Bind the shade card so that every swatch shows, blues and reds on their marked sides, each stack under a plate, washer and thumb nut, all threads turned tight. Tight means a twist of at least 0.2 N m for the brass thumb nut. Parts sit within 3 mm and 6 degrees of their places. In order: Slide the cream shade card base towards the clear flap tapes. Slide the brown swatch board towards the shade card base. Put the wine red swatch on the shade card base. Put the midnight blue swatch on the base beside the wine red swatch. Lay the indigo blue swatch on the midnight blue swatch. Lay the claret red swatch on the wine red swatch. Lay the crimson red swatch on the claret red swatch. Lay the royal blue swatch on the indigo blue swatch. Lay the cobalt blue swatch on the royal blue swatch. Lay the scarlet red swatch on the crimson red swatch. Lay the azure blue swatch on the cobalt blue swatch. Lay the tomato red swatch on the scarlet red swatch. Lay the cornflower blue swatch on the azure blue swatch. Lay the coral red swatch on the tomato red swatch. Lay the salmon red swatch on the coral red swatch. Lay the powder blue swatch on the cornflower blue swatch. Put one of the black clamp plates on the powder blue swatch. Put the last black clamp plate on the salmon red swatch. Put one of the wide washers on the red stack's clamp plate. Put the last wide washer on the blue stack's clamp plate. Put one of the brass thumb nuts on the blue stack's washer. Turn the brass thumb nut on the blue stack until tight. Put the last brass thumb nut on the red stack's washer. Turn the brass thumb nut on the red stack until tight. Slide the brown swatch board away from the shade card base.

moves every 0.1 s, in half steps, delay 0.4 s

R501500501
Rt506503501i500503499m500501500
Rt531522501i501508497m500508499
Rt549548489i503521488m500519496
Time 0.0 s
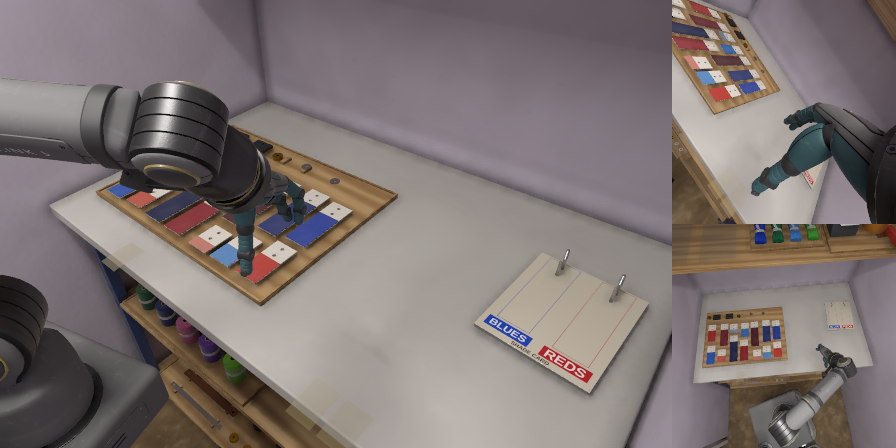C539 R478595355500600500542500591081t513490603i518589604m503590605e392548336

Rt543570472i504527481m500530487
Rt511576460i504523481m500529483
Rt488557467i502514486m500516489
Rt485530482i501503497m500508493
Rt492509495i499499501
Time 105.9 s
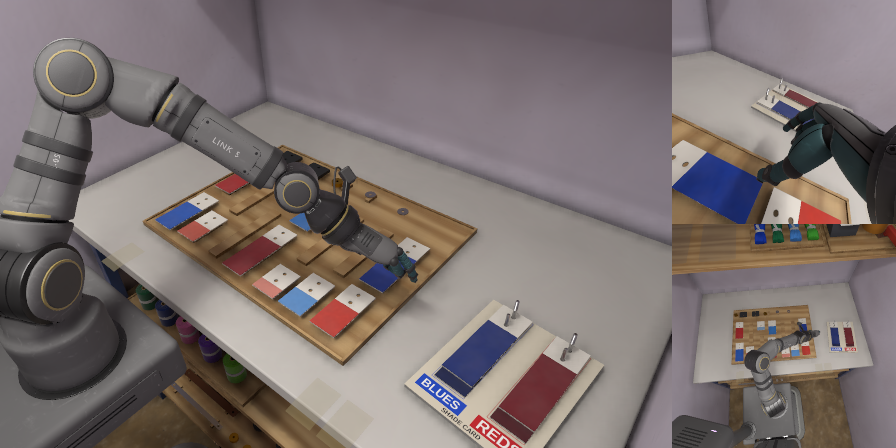C539 R516645397532589533573499432043t512501605i512577605m505536562e416564400

R369506564499498501500
R367508563499496501500
R367510560
R367512557500496503500
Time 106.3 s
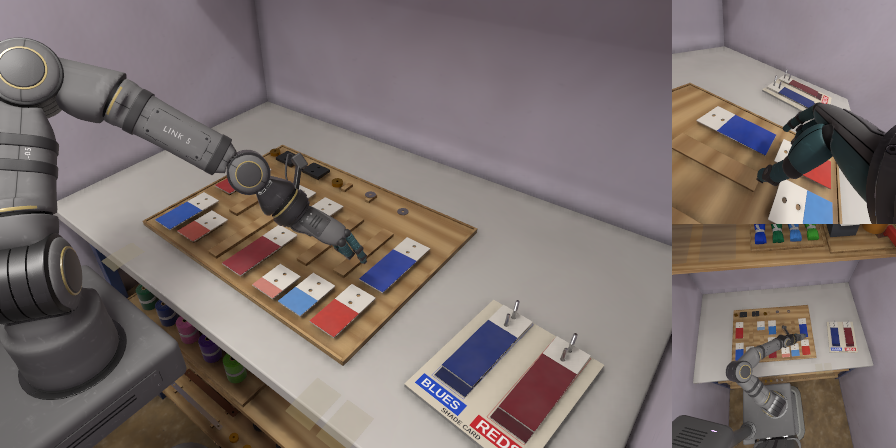C539 R496645409532589533574498433043t512501605i512577605m505536562e395565406

R373522554
R383532550
R410544540499498501500
R438548529
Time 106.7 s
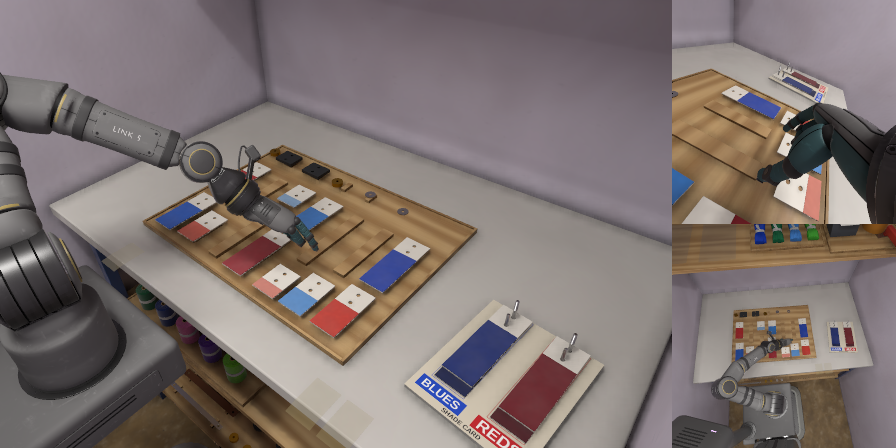C539 R475647419531589533575498434043t512501605i512577605m505536562e373571405

R468542516
R487532507
hold
hold
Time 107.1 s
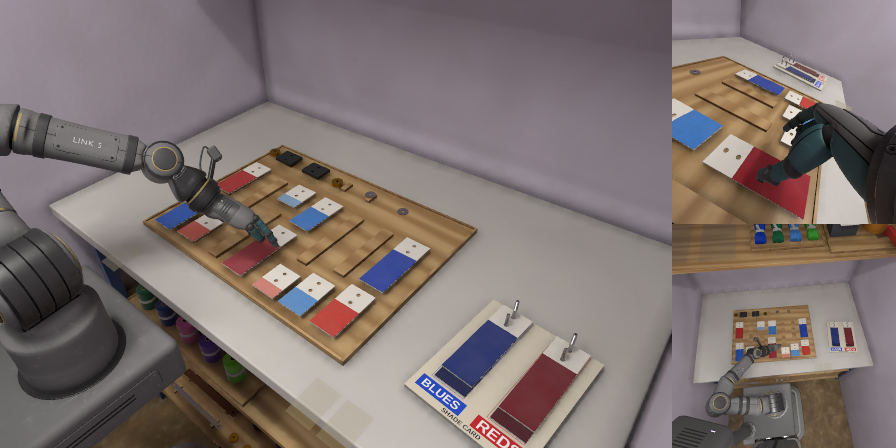C539 R457651426530590533576499435043t512501605i512577605m505536562e356579399

hold
hold
hold
hold
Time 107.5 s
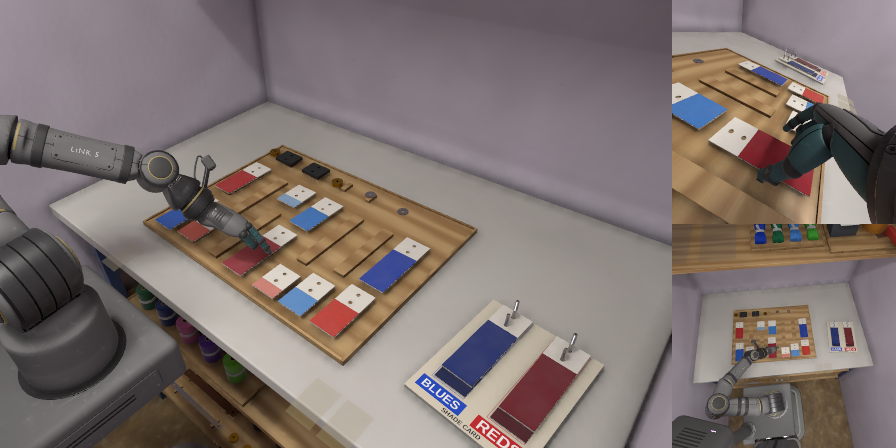C539 R454656428530590533576499435043t512501605i512577605m505536562e354582399

R503500500
R504500499
hold
hold
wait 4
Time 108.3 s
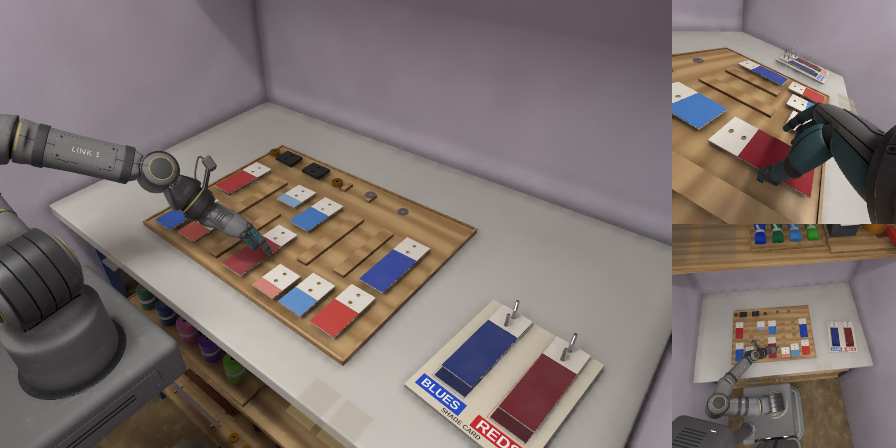C539 R454657428529590533576499435043t512501605i512577605m505536562e354582399

hold
R503510500
R503518500
R503526500
R503526500
R500522500
R501516499
R501510499
R503506500
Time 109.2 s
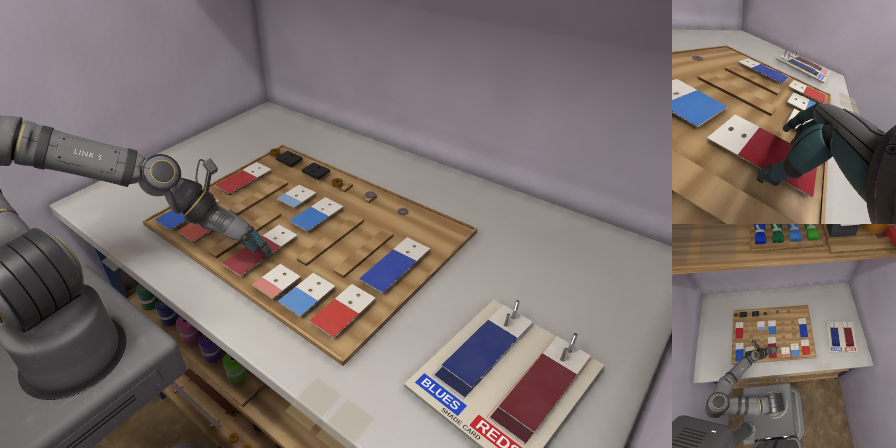C539 R455659428530590533576499435043t512501605i512577605m505536562e355583401

hold
hold
hold
Rt500501500i500498500
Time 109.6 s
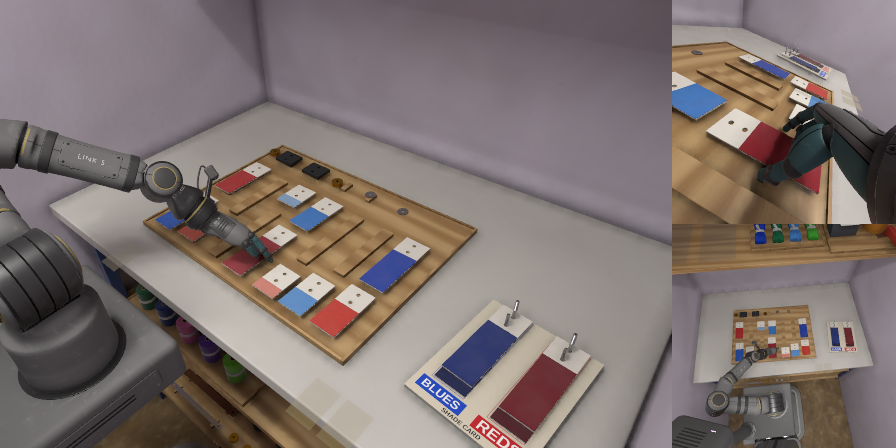C539 R455662428530590533576499435043t512501605i512577605m505536562e355584402

Rt500506500i500492500
Rt500502500i500499500
Rt500504500i500496500m500500499
Rt500499500i500499500m500501500
Rt500502500i500496500
Rt500502500i500496500m500500501
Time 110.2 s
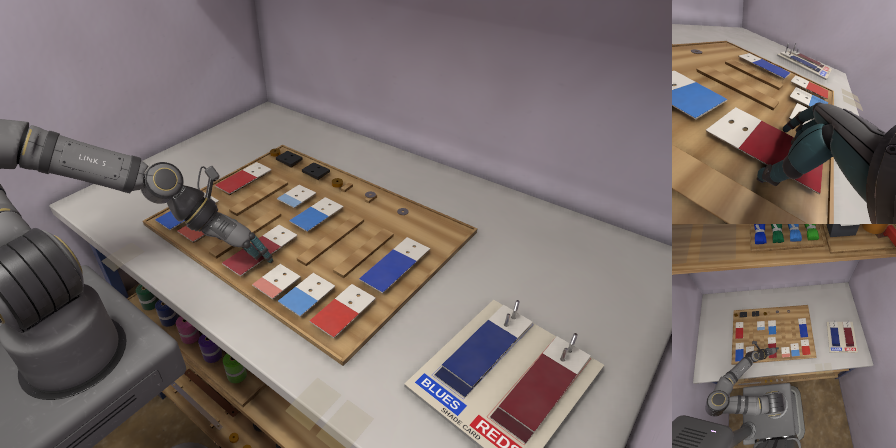C539 R455662428530590533576499435040t512503605i513575606m505536562e355584402

Ri500496500
Rt500499500i500499500
Rt501505500i501494500m500500499
Rt501512499i501489499m500500497
Rt501515499i501486498
Rm500500497
Rt500516499i501484498m500500497
Rt501516498
Rm500500497
